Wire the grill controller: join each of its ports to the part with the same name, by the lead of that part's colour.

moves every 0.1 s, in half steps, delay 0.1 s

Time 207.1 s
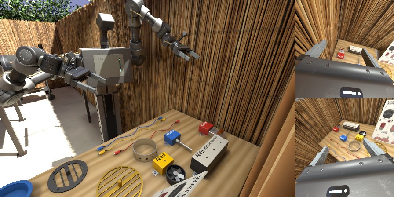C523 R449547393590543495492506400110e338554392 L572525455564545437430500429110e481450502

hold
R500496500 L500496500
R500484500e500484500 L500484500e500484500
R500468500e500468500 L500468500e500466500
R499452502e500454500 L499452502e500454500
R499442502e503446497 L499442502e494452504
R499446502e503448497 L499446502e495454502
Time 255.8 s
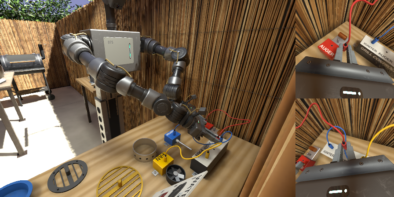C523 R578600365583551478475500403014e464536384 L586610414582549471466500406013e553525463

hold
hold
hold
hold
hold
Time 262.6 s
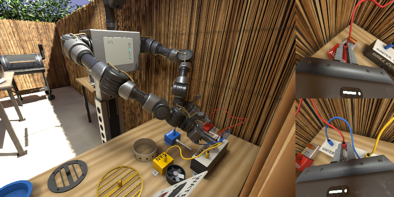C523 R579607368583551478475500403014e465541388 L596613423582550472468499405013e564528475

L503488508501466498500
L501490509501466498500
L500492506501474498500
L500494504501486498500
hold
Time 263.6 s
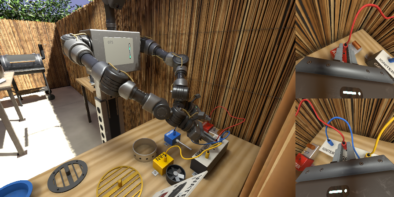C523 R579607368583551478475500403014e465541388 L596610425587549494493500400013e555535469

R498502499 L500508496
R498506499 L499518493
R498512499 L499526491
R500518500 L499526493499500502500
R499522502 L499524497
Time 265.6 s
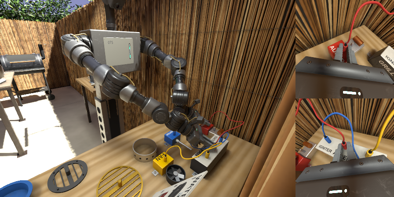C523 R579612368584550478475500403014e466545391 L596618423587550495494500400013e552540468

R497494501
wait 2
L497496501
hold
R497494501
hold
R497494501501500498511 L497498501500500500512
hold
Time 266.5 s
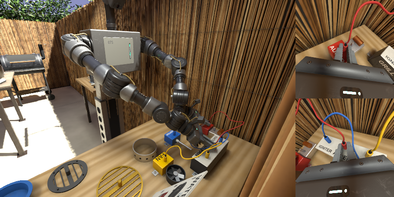C523 R579612368583551478475500403014e466545391 L596618423586550495494500400013e552539468

hold
hold
hold
hold
R497500501 L497498501
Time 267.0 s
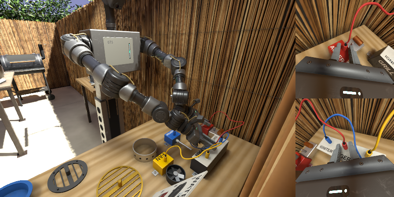C523 R578611368584550478475500403025e466544391 L596618423586550494494500400025e552539468

R490492503 L488488502
R481482503 L480478501
R474476507 L470474499e489480480
R469472507 L465474497e465450449
R467472508 L466470499e456434439
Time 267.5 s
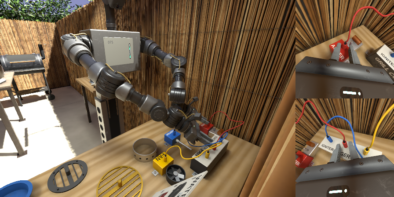C523 R575608369584550478474500403025e462542385 L592614423586550494493500400025e552538467

R458464509499498502500 L462460502e456424443
R440452515500498504500 L446448506500498504500e453414446
R423440521503500510500 L429436506501498509500e453396451
R406440525505500515500 L422428507503498514500e461388463
R400440524505500519500e460460460 L415426507503498519500e474392479
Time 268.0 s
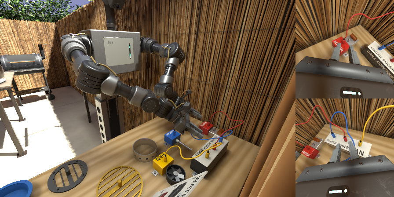C523 R561597372581554479475500403025e451532371 L579603424584553494493500400025e541518454

R397442525506500522500e443428453 L416426505502498522500e480392492
R399444526505498524540e453418462 L419430504501500524540e477388497
R398446523505498524540e458416470 L419430504501500524540e471386501
R401450525505500524540e465428479 L421432505501500524540e477402508
R407452521506500522537e469430485 L423436503502500522538e484416513
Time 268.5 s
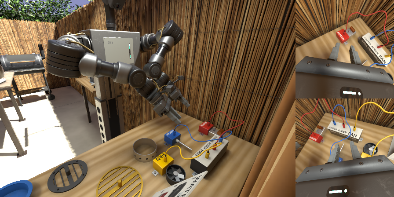C523 R536583379571568482475500403040e437514359 L559585426573568495493500400039e534491451

R423460519505500519500 L436448502503500519500e482430512
R447474513503500514500 L456464502503500514500e479444509
R471486508503500510500 L474480500501500509500e483464506
R488496502
hold
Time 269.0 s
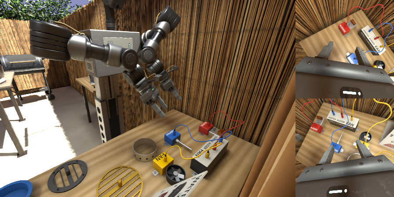C523 R521575383562576484475500403070e431502357 L547575427565576496493500400070e530475454

R500500500
hold
hold
hold
hold
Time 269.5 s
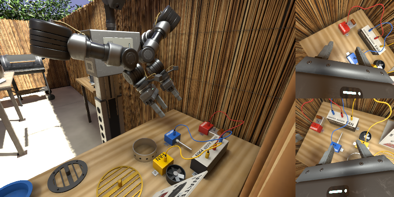C523 R521575383562577484475500403070e431501357 L547575426565576496493500400070e529474454

hold
hold
hold
hold
hold
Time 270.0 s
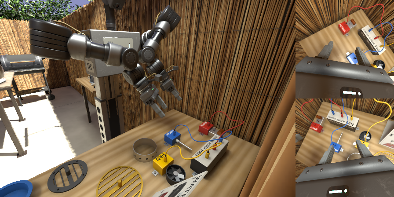C523 R521575383562577484475500403070e431501357 L547575426565576496493500400070e529475454

hold
hold
hold
hold
hold
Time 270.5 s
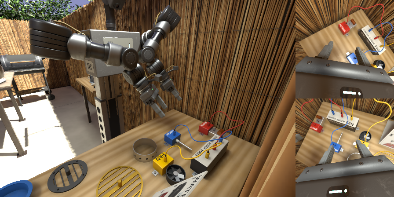C523 R521575383562577484475500403070e431501357 L547575426565576496493500400070e529475454

done
